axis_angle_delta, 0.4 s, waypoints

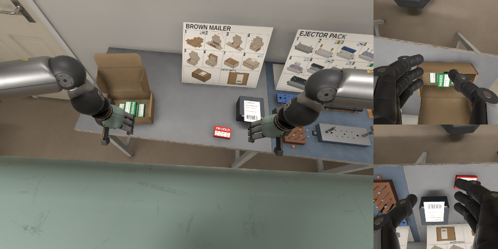R 365 -277 199, 11 1 -99, 1 100 1, 61, tips 0 -40 145, 23 38 147, 0 38 147, -23 38 147. L 369 262 207, 12 -1 -99, -1 100 -1, 40, tips 0 30 145, 23 -28 146, 0 -28 147, -23 -28 146. Base. Head 3 66. Camera 111 -5 822, 41 3 -91, 5 -100 -1

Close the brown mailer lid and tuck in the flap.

right position: 0.1 0.5 0.1; rotation: -0.98 0.18 -0.09 0.3; gripper: 6.2; thumb: 0.0 0.0 0.0; index: 0.0 0.0 0.0; middle: 0.0 0.0 0.0; ring: 0.0 0.0 0.0
left position: 0.1 0.5 -0.2; rotation: -0.99 0.13 0.09 0.3; gripper: 4.0; thumb: 0.0 0.0 0.0; index: 0.0 0.0 0.0; middle: 0.0 0.0 0.0; ring: 0.0 0.0 0.0
base: 0.0 0.1 0.0
head: -0.1 -0.1
